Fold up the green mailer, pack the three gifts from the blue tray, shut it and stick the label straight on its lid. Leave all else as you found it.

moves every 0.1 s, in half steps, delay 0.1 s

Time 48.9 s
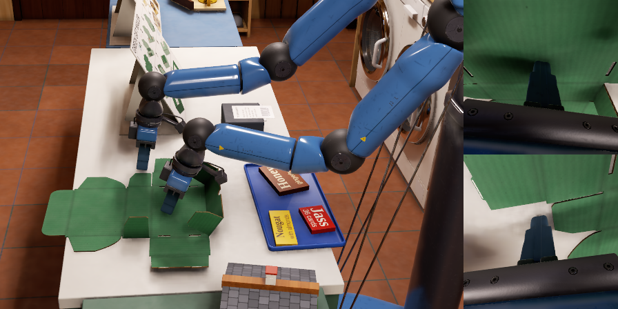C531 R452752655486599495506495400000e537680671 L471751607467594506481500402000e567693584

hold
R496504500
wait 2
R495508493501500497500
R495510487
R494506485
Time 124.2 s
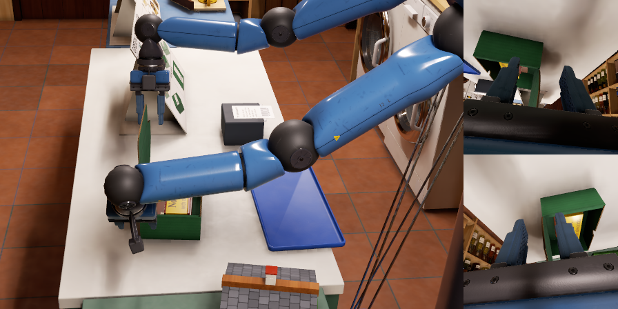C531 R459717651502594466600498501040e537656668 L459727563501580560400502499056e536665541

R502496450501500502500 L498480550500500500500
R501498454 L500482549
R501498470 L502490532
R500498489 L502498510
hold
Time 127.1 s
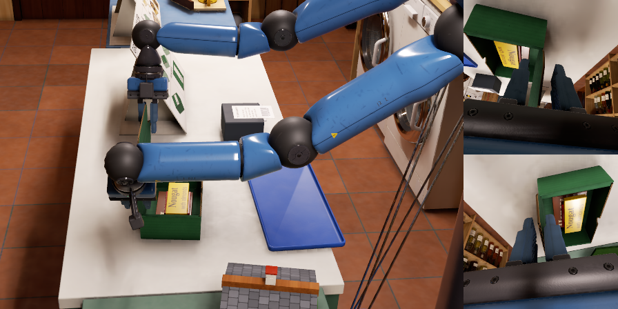C531 R458716640502594466600498500016e537656661 L459723574502580560400502500032e537667547

R501498502 L500498500500500500496
R501498502500500500497
L500498500500500500496
R500498500500500500497
L500500500500500500496
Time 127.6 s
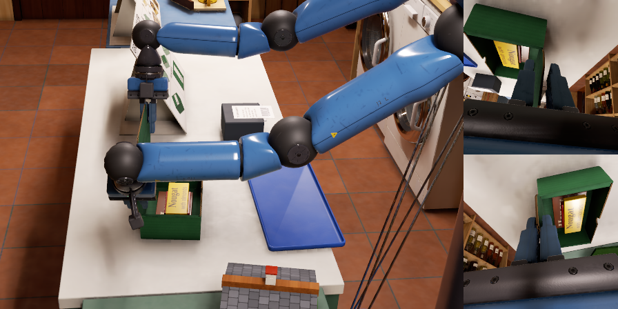C531 R458716640502594466600498500007e537656661 L459723574502580560400502500020e537667547

hold
L502500499501500502496
hold
L502498499500500500497
L500498500
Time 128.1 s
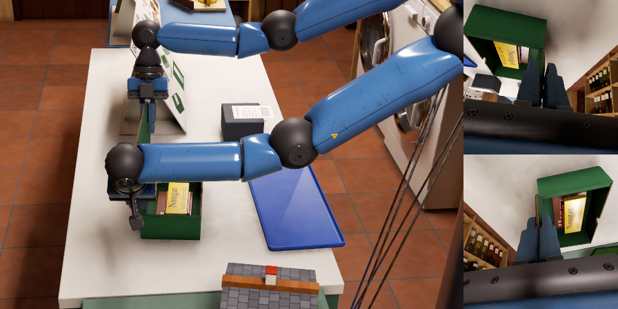C531 R458716640502594466600498500006e537656661 L459723574501580560400502500012e537668547

L500500500500500500497
hold
hold
hold
R504500499500508500500 L504500500500490500500
R508498499500528500500 L510500503498472501500
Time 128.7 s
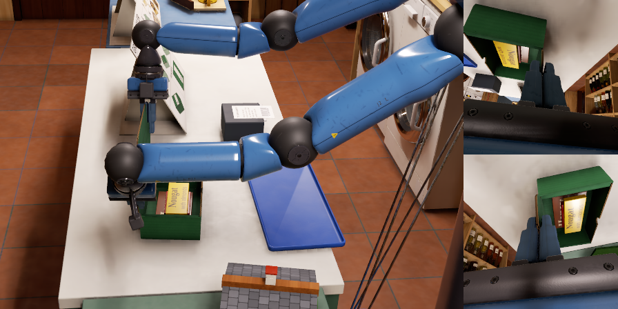C531 R458716640502594466600498500006e537656661 L459723574501580560400502500006e537667547

R512498497500542500500 L517500504497458499500
R514498497500546500500 L519500505500454500500
R513498495500548500500 L520498507500454500500
R513500495500548500500 L519498510500452500500
R512500493502548499500 L516500513500452500500
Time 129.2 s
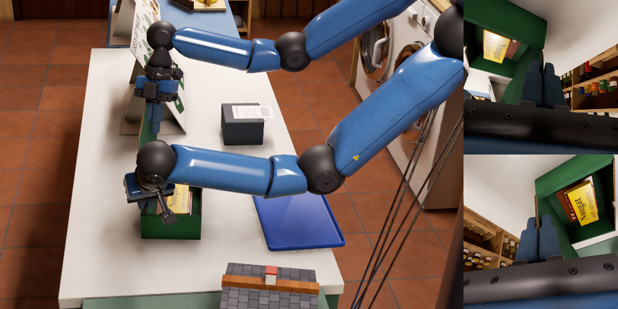C531 R461716639489594468593499464006e547670661 L462723574480580556407502464006e553685550

R512500491502548499500 L514500514500452500500
R511500489500548500500 L514500514498452501500
R513500489499546503500 L515500516499454503500
R515502488498546507500 L516502518501454508500
R516502487498544512500 L517504517501454513500
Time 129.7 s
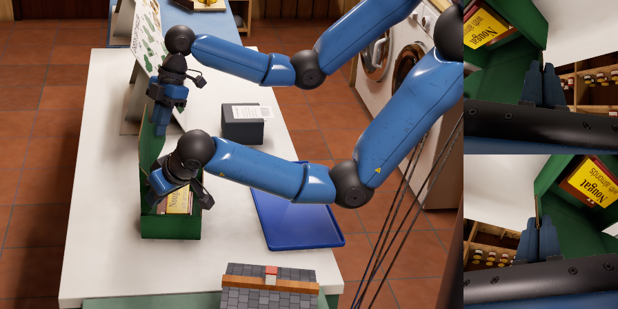C531 R464716638475594477567500426006e556680658 L466723577457581540433501426006e569695555

R518504486498544516500 L517506517502456516500
R518506486497544519500 L516508518503456518500
R516506487496542517500 L514506518505456517500
R514506486493542514500 L512506519507458517500
R511506485492540512500 L509506518508460514500
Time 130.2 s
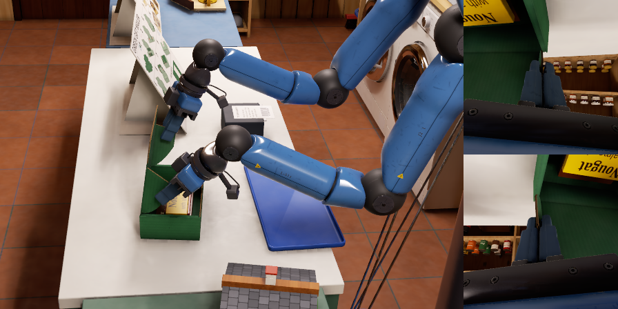C531 R469717635454588490530505405006e570691654 L471724581433572517471496404006e587702559

R507506486494538511500 L507506517507462512500
R510508487493532516500 L506508515507468517500
R516512492493520526500 L509514512506478526500
R522518496496510534500 L513518506504488533500
R523522497499504537500 L514522503502496538500
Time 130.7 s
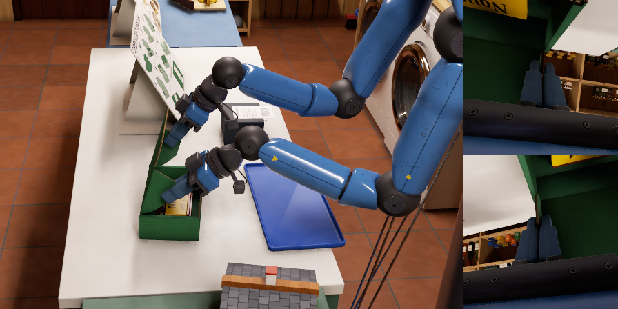C531 R472719632439579501497499400006e581697653 L473726585419558497504501400006e595704560

R521524498499502537500 L514522503500500539500
R517522500499500530500 L512520504500500532500
R513518499500498522500 L506514504500502522500
L502508506500502511500
hold
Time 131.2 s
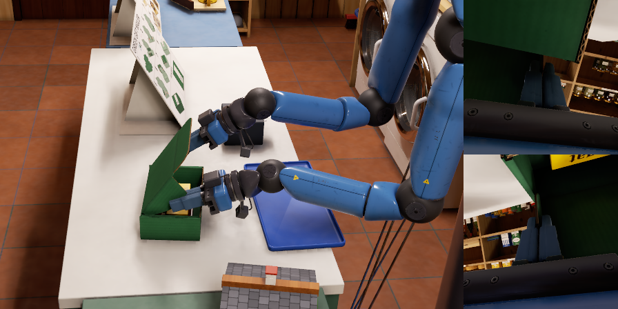C531 R477724632417556502496497400006e600703657 L476731585405531496505503400006e605705557

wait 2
R500504500501500497540
R500504500501500497540
R499504498501500497540
R499504498499500498540
R499504498499500498540
